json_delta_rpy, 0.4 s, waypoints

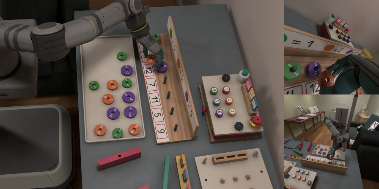R 571 -3 83, -1 0 -100, 67 -75 -1, 33, tips 13 17 105, 18 63 105, 3 62 105. Base. Camera 385 -813 1226, 10 50 -86, 99 -10 6

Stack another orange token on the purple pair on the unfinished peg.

{"arm": {"position": {"x": 40.6, "y": -1.7, "z": -6.3}, "rotation": {"roll": -0.3, "pitch": -0.4, "yaw": -1.4}, "grip": 0.23, "thumb": {"thumb_x": 1.0, "thumb_y": 9.2, "thumb_z": -2.3}, "index": {"index_x": -0.4, "index_y": -8.4, "index_z": -1.3}, "middle": {"middle_x": 0.1, "middle_y": -1.2, "middle_z": -0.6}}, "base": {"forward": 0.0, "left": -0.1, "turn_left": 0.0}}
